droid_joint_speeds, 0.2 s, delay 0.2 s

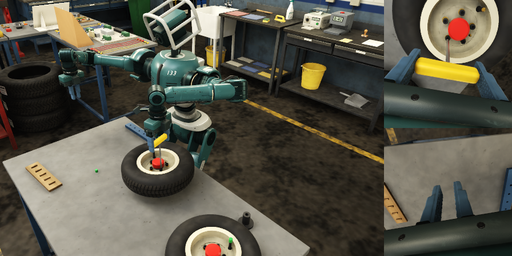R joints 93 64 -71 106 -82 111 135, 419 -322 243, 0 1 -100, -100 3 0, 20. L joints 127 54 -117 102 -69 90 138, 445 282 235, -1 0 -100, -99 -10 1, 84. Torso joints 410. Base. Camera 1142 1002 922, -66 -53 -53, -63 78 1

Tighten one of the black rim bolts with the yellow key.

[0.00, 0.00, 0.00, 0.00, 0.00, 0.00, 0.00, 0.82, -0.06, 0.02, -0.02, 0.06, -0.05, -0.08, 0.00, 0.32, 0.000, 0.000, 0.000, 0.00]
